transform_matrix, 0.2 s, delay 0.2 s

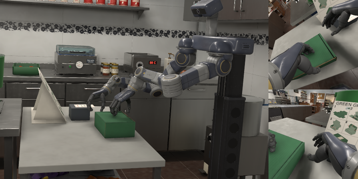R 618 -169 87, 10 57 -81, 97 13 22, 49, tips 15 19 124, 21 94 126, 4 73 126, -13 74 122, -27 75 110. L 506 -42 99, -8 -17 -98, -99 -5 9, 66, tips 16 -7 125, 21 -84 126, 4 -92 124, -12 -92 121, -27 -88 109. Base. Camera 984 1915 544, -26 -95 -16, -96 26 5
right matrix: -0.229 0.968 0.104 0.618 0.810 0.130 0.573 -0.169 0.541 0.215 -0.813 0.087; gripper: 0.049; thumb: 0.015 0.019 0.124; index: 0.021 0.094 0.126; middle: 0.004 0.073 0.126; ring: -0.013 0.074 0.122; little: -0.027 0.075 0.110
left matrix: 0.069 -0.994 -0.082 0.506 -0.985 -0.055 -0.165 -0.042 0.160 0.092 -0.983 0.099; gripper: 0.066; thumb: 0.016 -0.007 0.125; index: 0.021 -0.084 0.126; middle: 0.004 -0.092 0.124; ring: -0.012 -0.092 0.121; little: -0.027 -0.088 0.109
base: 0.000 0.000 0.000

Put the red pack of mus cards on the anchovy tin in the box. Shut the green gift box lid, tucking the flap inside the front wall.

right matrix: -0.207 0.836 0.508 0.600 0.939 0.024 0.344 -0.227 0.276 0.548 -0.790 0.093; gripper: 0.024; thumb: 0.016 0.033 0.122; index: 0.021 0.087 0.126; middle: 0.004 0.066 0.124; ring: -0.013 0.072 0.122; little: -0.027 0.074 0.110
left matrix: 0.008 -0.995 -0.096 0.508 -0.992 0.005 -0.127 -0.033 0.127 0.096 -0.987 0.115; gripper: 0.064; index: 0.021 -0.086 0.126; middle: 0.004 -0.089 0.125; ring: -0.012 -0.090 0.121; little: -0.027 -0.089 0.109
